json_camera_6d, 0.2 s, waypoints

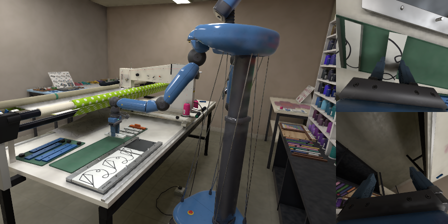R 586 -116 1993, 5 78 63, -73 -40 55, 94. L -366 150 1425, -5 97 25, -33 22 -92, 38. Base. Camera 1422, 5 -97 -25
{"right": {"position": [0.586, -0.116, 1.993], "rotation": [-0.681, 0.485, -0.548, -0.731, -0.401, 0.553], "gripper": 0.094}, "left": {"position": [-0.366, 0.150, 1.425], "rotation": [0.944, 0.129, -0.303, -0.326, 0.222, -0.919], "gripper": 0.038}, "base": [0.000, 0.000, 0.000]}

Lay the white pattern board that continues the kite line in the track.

{"right": {"position": [0.586, -0.116, 1.993], "rotation": [-0.681, 0.485, -0.548, -0.730, -0.402, 0.553], "gripper": 0.094}, "left": {"position": [-0.347, 0.135, 1.405], "rotation": [0.998, 0.055, -0.004, -0.018, 0.250, -0.968], "gripper": 0.030}, "base": [0.000, 0.000, 0.000]}
